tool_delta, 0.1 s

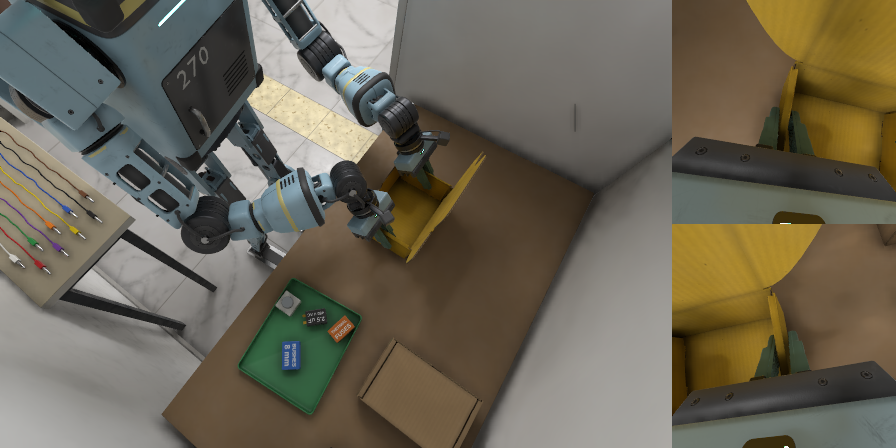R 99 827 303, 47 82 -34, -58 0 -82, 14. L 213 828 465, 46 82 -34, -58 -1 -81, 15. Base. Camera 876, -3 92 39, 100 4 0

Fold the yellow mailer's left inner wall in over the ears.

R488504517499500500499 L488496516501500500499 B500500500
